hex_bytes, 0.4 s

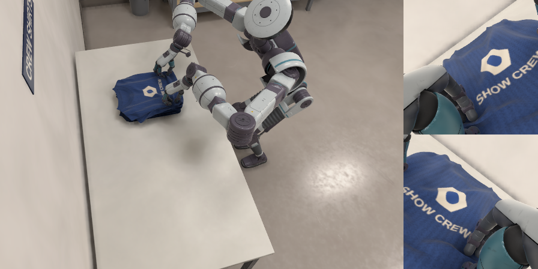R -134 1418 1429, 1 100 0, -93 1 -38, 14, tips 22 44 151, 30 75 153, 6 83 153. L -75 1421 1225, -1 100 0, 97 1 23, 14, tips 23 -45 150, 30 -74 153, 6 -84 153. Base. Camera 1509, 5 82 57, 100 -6 0

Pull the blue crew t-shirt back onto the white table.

80180180C800800800D067FD7DF81780080780E8007F080D801800821800800800CDA8008368158007E5812800800800800800800
